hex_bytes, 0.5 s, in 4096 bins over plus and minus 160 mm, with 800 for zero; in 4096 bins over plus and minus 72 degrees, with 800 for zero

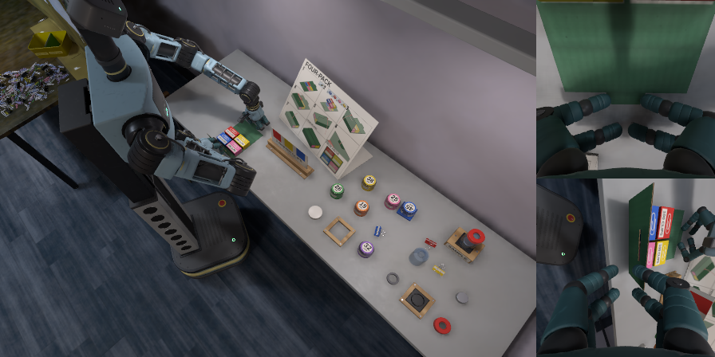R -307 1148 766, 37 87 33, 64 -49 59, 17, tips 19 -17 131, 19 17 130, -19 17 131, -19 -17 131. L -147 1239 974, 4 100 3, -68 1 73, 31, tips 19 23 108, 19 -23 109, -19 -12 103, -19 11 103. Base. Camera 1233, -7 87 48, 100 8 0

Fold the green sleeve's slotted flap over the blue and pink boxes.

80895E9ED7FB801803D2E8007F1801800800800800800800800800800800800800800800800DCC800800800800800800800800800800800800800800800
